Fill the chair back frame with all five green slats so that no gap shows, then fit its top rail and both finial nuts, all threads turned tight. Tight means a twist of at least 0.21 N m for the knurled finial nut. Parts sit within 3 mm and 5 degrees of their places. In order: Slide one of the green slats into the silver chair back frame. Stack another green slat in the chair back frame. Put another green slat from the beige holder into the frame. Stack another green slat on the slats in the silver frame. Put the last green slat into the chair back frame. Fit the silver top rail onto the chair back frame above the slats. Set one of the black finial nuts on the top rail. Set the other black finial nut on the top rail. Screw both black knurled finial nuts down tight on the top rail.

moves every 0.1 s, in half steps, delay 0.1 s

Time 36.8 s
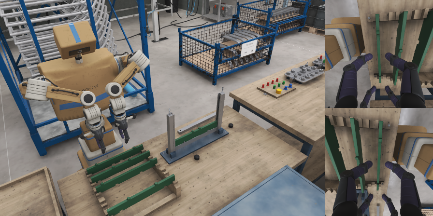C535 R409724478500600500447499585029t500476646i500523647e360627473 L437724495500600501552500415030t500523646i500477647e462627536

R495588504 L497588505
R496556502 L497554505
L498516503
hold
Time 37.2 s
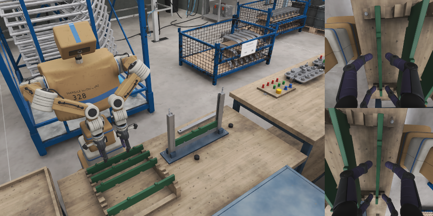C535 R408737478500600500447500585029t500476646i500523647e363636471 L436737495500600500553500415030t500523646i500477647e462635533

hold
hold
hold
R500498500 L500496500
R501496498 L499496497
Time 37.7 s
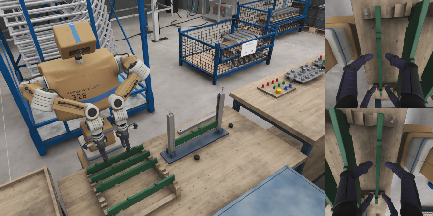C535 R408737478500600500447500585029t500476646i500523647e363636471 L436737495500600500553500415030t500523646i500477647e462635533

hold
hold
R499520502t500502500i500497500 L499520502t500498500i500503500
R499542502t500504500i500495500 L499542502t500496500i500505500
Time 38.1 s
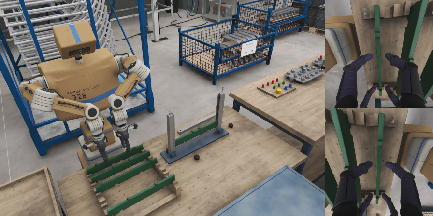C535 R408739478500600500447500585028t500477646i500522647e363637471 L436739495500600500553500415029t500523646i500478647e461637532

R497550501t500504500i500495500 L499550502t500496500i500505500
R497546501t500504500i500495500 L499546502t500496500i500505500
R498528503t500504500i500495500 L499526502t500496500i500505500
Rt500504500i500495500 L499508502t500496500i500505500
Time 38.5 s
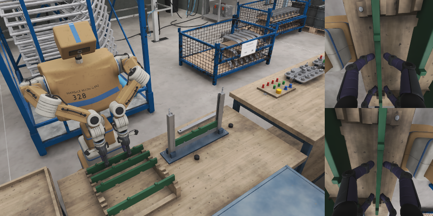C535 R408748478500600500447500585017t500482646i500516647e365644471 L436748495500600501553500415017t500518646i500484647e460644531

Rt500504500i500495500 L500498504t500496500i500506500
Rt500504500i500495500 Lt500496501i500506500
Rt500504500i500494499 Lt500496500i500506499
Rt500502500i500499499 Lt500497499i500505498
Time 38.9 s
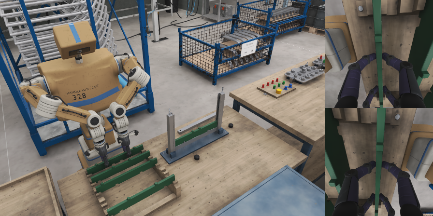C535 R408748478500600500447500585009t500486646i500512647e365644471 L436748495500600500553500415009t500514647i500488647e461644531

Rt500505498i500490496 Lt500491496i500515493
R500492500t500512495i500480491 L500492500t500485493i500523488e504506500
R499466502t500516492i500474486 L499466502t500484491i500525486e511490504
R499436502t500516492i500475487 L499436502t500483492i500526487
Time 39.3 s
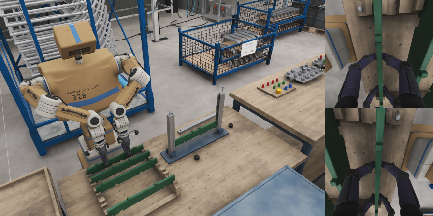C535 R408746478500600500447500585006t500488646i500511646e364642471 L436746495500600500553500415006t500512646i500490646e462643531

R502414501t500517492i500475487 L502414501i500525487
R502402501 L502402501
R503396499 L503396499
R503394499 L503394499
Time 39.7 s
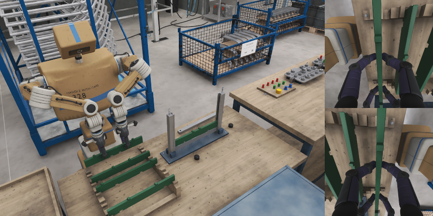C535 R409726477501600500447501585006t500488645i500511646e360629472 L437726494500600500553499415006t500512645i500490646e464630535

R503394499e487434525 L503394499
R503394499 L504394498
R503394499 L503394499e479436527
R504396498 L503396499e474436529
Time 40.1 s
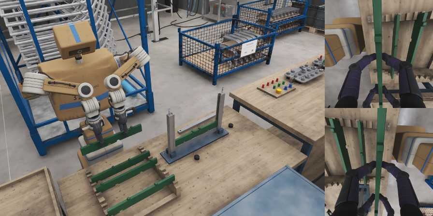C535 R410703476501600500447500585006t500488645i500511646e356615477 L438703494500600500553500415006t500512645i500490646e462616541

R503394499 L503394499e469444528
R503394499 L504394498e464452525
R503396499 L503396499e456456523
R503398499499502502500 L503398499e446458521
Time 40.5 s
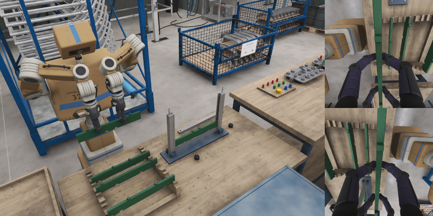C535 R411680476501600500447500585006t500488645i500511646e355603486 L439680493500600500552500415006t500512645i500490646e454604547

R503398499 L503398499e432462520
R503402499e521470578 L503400499500502500500e424470518
R502438501500500500500e515484553 L502436501
R499478502
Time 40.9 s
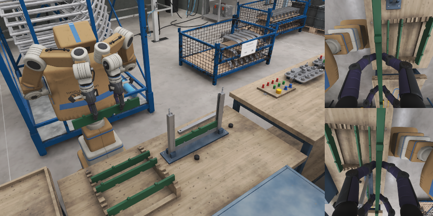C535 R411662476500600500448500585006t500488645i500511646e357597500 L439662493500600500552500414006t500512645i500490646e442597552

L500498500
hold
hold
hold
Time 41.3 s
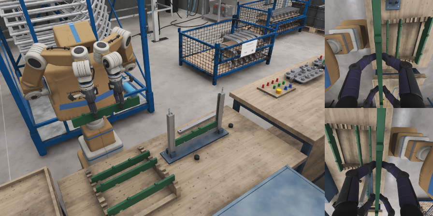C535 R412662475500600500448500585006t500488645i500511646e357597501 L440662492500600500552500414006t500512645i500490646e441597551

R497498505 L497498505
R496500507 L497500505
L497500505
hold
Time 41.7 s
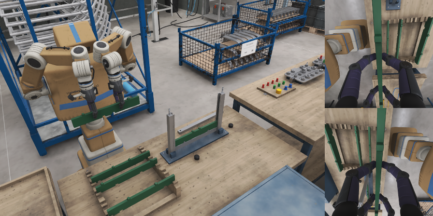C535 R411662476500600500448500585006t500488645i500511646e357596500 L439662493500600500552500414006t500512645i500490646e442597552

hold
hold
B501503500
B502510500
B504519500
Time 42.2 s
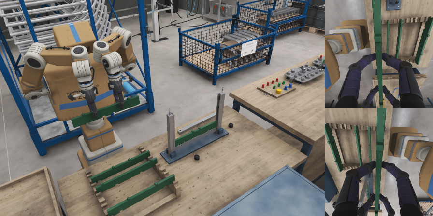C535 R412662476500600500448500585006t500488645i500511646e359597501 L440662493500600500552500414006t500512645i500490646e444597552

B506527500
B507535501
B509543501
B511550500
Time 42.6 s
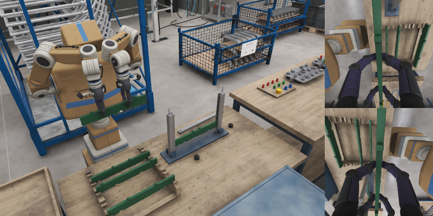C535 R425662480500600500448500585006t500488645i500511646e373597506 L453662498500600500552500415006t500512645i500490646e458597558

B512556500
B513560501
B514564501
B514567501
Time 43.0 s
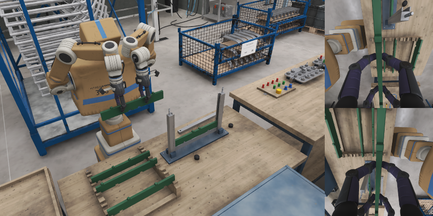C535 R449662489500600500448500585006t500488645i500511646e398597515 L477662506500600500552500415006t500512645i500490646e483597566

B515568501
B515568501
B515569501
B514566501
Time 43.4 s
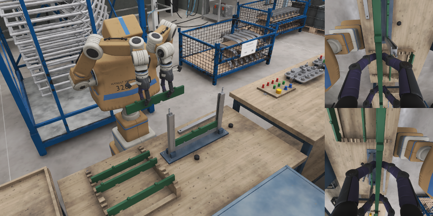C535 R478662499500600500448500585006t500488645i500511646e426597525 L506662516500600500552500415006t500512645i500490646e511597577

B513564501
B512558501
B512554501
B511549500
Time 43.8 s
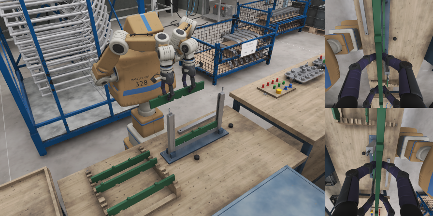C535 R504662509500600500447500585006t500488645i500511646e451596534 L532662526500600500552500415006t500512645i500490646e536597586

R497498501 B509541500
B507533501
B505526501
B503518500
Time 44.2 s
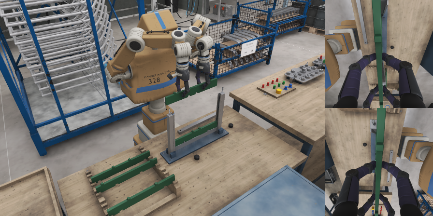C535 R520662515500600500447500585006t500488645i500511646e466596539 L548662532500600500553500415006t500512645i500490646e550597591

B502508500
hold
hold
hold
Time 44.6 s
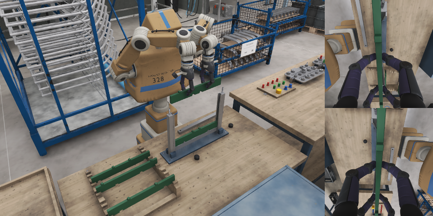C535 R523662516500600500447500585006t500488645i500511646e468596540 L551662533500600500553500415006t500512645i500490646e552597592

hold
hold
hold
hold
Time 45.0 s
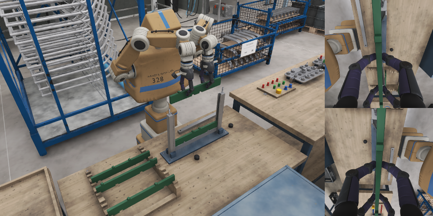C535 R523662516500600500447500585006t500488645i500511646e468596540 L551662533500600500553500415006t500512645i500490646e553597592

R501514491497500501500 L501516491497500501500
R504530482495502501500 L504534482495502501500
R504542486495502501500 L505548484495502501500
R501544498496500502500 L502552497496500502500
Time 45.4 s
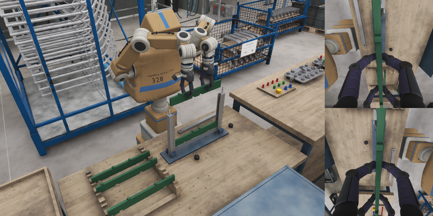C535 R524667513499600498448502585006t500488645i500511646e469599537 L552667530499600498552499415006t500512645i500490646e558600590

R498538503 L498542503
R497528505 L499526506
R501514505 L503512507
R506506506 L506506509
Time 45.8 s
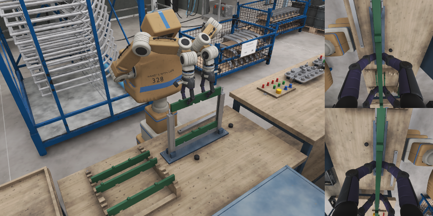C535 R524675513498600497448502585006t500488645i500511646e470601533 L552676530498600497552498415006t500512645i500490646e564602589

R504510505502500497500 L506506506501500498500
R498518503503500495500 L501510503503500495500
R495520501503500495500 L496516500
R495516501 L495516501
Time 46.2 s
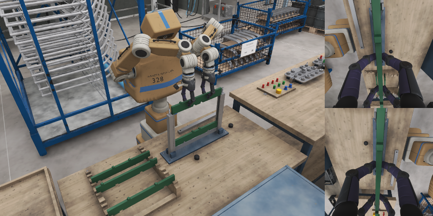C535 R524678513500600498448502585006t500488645i500511646e468603529 L553678530501600498552498415006t500512645i500490646e564604588

R498508503 L498508503
hold
hold
hold
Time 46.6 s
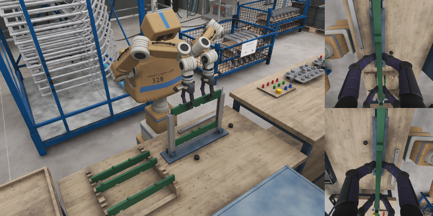C535 R524680513501600498448502585006t500488645i500511646e468603528 L552680530501600498552498415006t500512645i500490646e564604587

hold
hold
R500498500 L500498500
hold
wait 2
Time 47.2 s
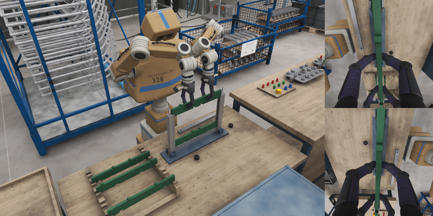C535 R524680513501600498448502585006t500488645i500511646e468603528 L553680530501600498552498415006t500512645i500490646e564604587

R499512502 L499512502
R499532502 L501532503
R499554502 L502554501
R499570502t500517492i500476488 L499570502
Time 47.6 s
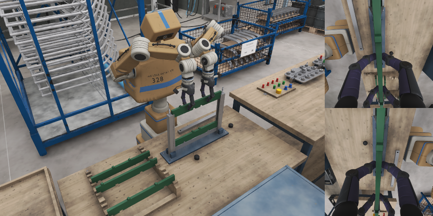C535 R524685513501600498448502585006t500488645i500511646e469607525 L553685530501600498552498415006t500512645i500490646e567608585

R499576502 L499576502
R497576501 L499576502
R499574502 L499574502
R499576502 L499576502
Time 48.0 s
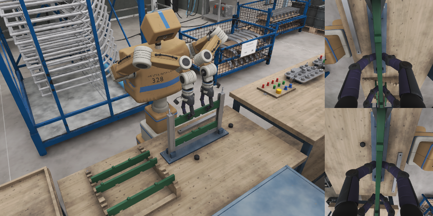C535 R524702513501600499448501585006t500488645i500511647e471616518 L553702530500600499552499415006t500512645i500489646e572617581

R499576502 L501578503
R499572502 L499572502
R499552502 L499552502
R497530501 L499530502
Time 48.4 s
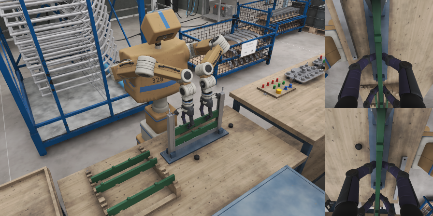C535 R525719513500600499448501585006t500488645i500511647e474625515 L553719530501600499552499415006t500512645i500489646e574626577

R496520502 L499522502
R499518502 L499518502
R499510502 L501510503
hold
